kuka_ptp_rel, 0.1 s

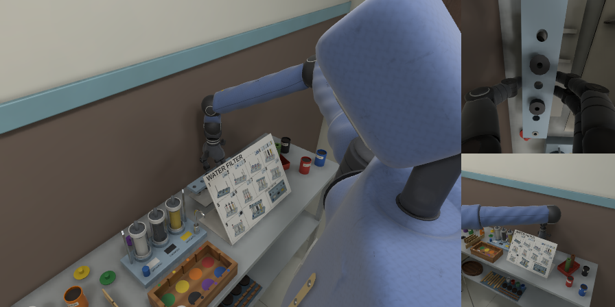R joints 96 71 -120 90 -65 1 -55, 671 -676 916, 0 0 -100, -96 26 0, 53, tips 0 -38 176, 15 38 178, -15 38 177. Torso joints 847. Base. Camera 148 291 1822, 34 -74 -58, -91 -42 2

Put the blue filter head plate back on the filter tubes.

PTP_REL {A1 2.20, A2 0.32, A3 -0.05, A4 0.95, A5 -2.02, A6 0.37, A7 0.49}
GRIP(38.6)
SET_torso({t1 1.4})
